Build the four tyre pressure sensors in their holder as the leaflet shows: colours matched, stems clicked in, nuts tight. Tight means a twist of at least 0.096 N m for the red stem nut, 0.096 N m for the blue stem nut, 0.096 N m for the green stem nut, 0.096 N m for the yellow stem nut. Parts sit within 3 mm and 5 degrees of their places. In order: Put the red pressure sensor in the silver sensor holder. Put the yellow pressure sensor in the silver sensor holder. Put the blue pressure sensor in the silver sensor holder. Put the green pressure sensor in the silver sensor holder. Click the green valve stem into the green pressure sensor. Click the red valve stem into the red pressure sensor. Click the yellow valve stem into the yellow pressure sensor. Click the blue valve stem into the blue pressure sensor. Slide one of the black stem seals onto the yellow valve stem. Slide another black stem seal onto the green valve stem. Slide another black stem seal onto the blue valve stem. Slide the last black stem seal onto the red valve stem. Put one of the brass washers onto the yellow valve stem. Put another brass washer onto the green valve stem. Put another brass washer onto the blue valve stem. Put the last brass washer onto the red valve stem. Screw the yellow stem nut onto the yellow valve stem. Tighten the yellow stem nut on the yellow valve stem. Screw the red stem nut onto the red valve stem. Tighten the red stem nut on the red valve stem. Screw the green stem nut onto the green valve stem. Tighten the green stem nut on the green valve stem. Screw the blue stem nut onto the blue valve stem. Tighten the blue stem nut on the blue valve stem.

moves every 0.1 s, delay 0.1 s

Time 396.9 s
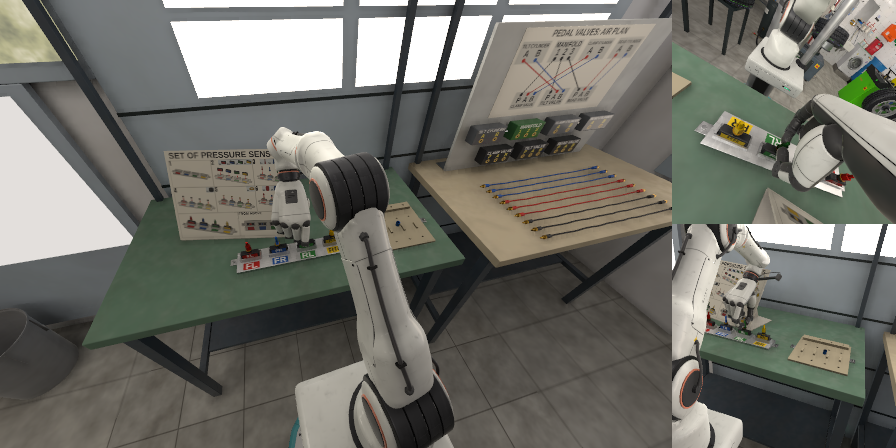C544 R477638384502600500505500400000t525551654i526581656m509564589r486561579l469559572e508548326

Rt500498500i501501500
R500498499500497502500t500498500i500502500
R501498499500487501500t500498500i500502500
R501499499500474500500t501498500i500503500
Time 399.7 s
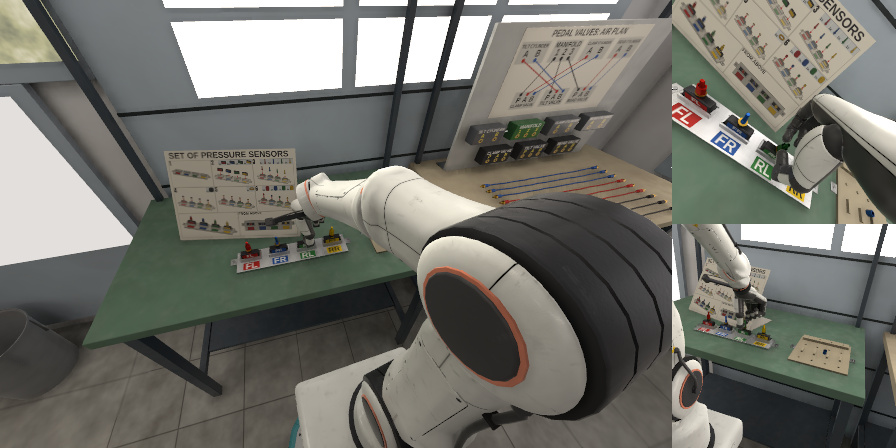C544 R478638385501600499463501593006t524547655i525587656m509562605r486557594l470555584e531527273

R501499501500485501500
R500499500500486501500
R500500500500486501500
R501500500500485501500
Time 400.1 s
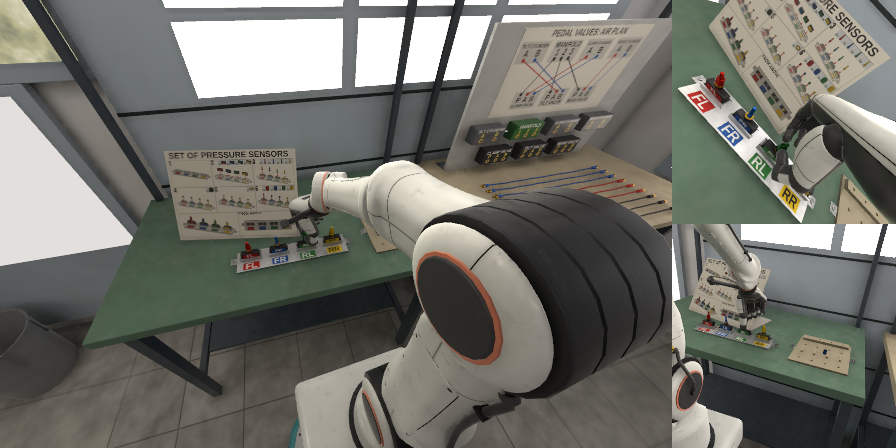C544 R478638385501600500443501582006t524547655i525587656m509562605r486557594l470555584e530527275

R500500500500481501500
R500499500500477501500
R500499501500476501500
R500499501499476501500
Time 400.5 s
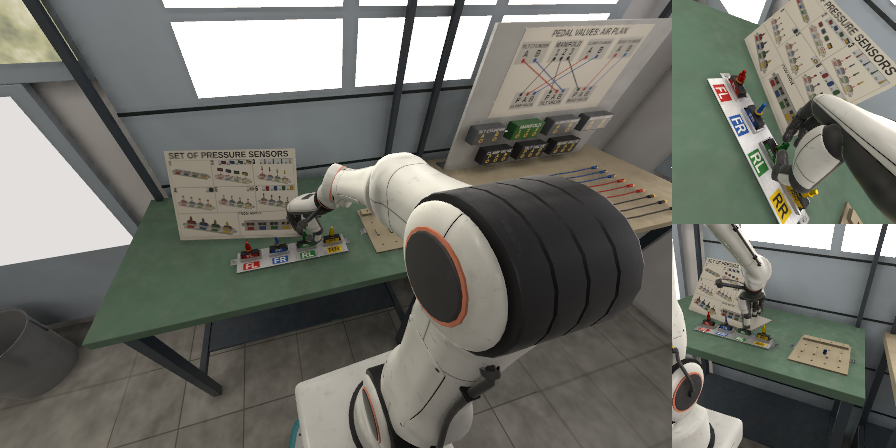C544 R477638385500600501421500561006t524547655i525587656m509562605r486557594l470555584e529527281

R499500500499471500500
R500501500499463500500
R500501499499458500500
R500501499499452500500
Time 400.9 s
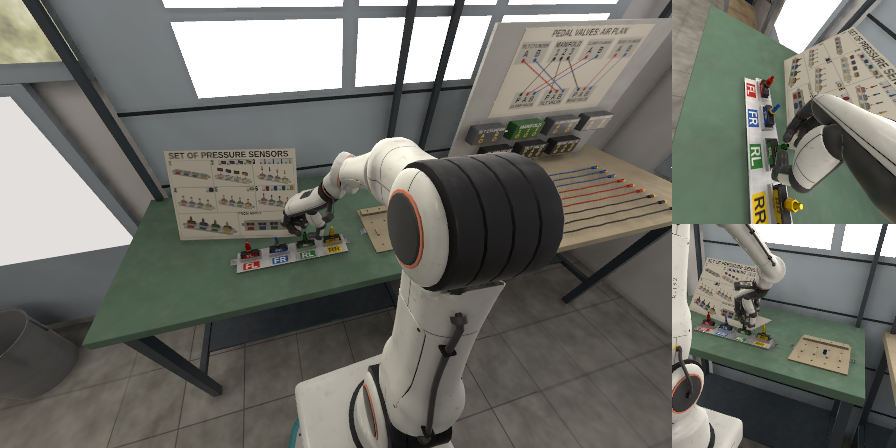C544 R477638386500600501401500516006t524547655i525587656m509562605r486557594l470555584e527530296

R499501499498452500500
R499501499498460499500
R500500499498472499500
R501500499498485499500
